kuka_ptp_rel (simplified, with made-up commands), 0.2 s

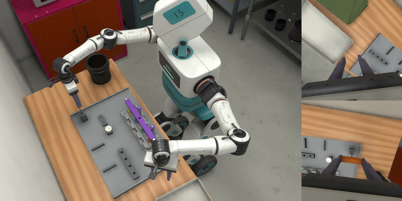R joints 106 9 -94 37 -79 102 -154, 615 -150 205, 0 0 -100, 4 -100 0, 79. L joints 140 67 -126 93 -71 100 70, 428 427 208, 0 0 -100, 74 -67 0, 50. Torso joints 279. Base. Camera 652 873 1464, -24 -53 -81, -88 47 -5

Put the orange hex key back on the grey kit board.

R: PTP_REL {A1 -0.98, A2 0.95, A3 -0.11, A4 2.13, A5 -0.20, A6 -1.19, A7 1.07}
R: GRIP(68.9)
